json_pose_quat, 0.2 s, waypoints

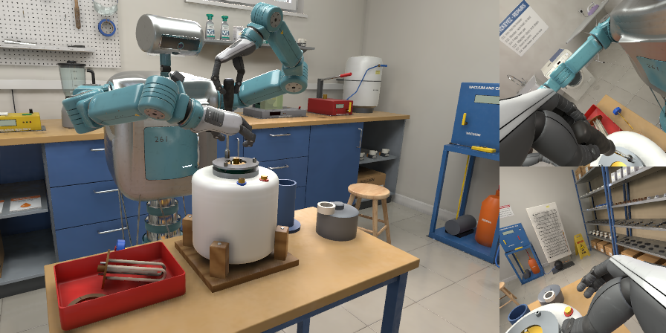R 596 -4 1091, -58 58 -57, 71 71 0, 46, tips 15 16 124, 21 77 126, 4 77 125. L 428 70 1197, 0 1 -100, 17 99 1, 23, tips 15 -27 124, 21 -65 125, 4 -65 125. Base. Camera 1330 -410 1243, -82 51 -26, 52 85 3
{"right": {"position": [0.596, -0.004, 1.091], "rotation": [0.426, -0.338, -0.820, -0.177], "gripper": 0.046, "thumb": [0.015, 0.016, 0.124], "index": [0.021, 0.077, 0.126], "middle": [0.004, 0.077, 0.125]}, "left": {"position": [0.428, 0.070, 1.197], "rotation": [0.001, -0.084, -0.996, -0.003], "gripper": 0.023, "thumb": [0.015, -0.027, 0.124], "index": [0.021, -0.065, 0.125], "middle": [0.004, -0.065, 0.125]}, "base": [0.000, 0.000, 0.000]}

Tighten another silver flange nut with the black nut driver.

{"left": {"position": [0.427, 0.070, 1.201], "rotation": [0.001, -0.084, -0.996, -0.006], "gripper": 0.008, "thumb": [0.017, -0.049, 0.117], "index": [0.020, -0.051, 0.120], "middle": [0.004, -0.056, 0.122]}}
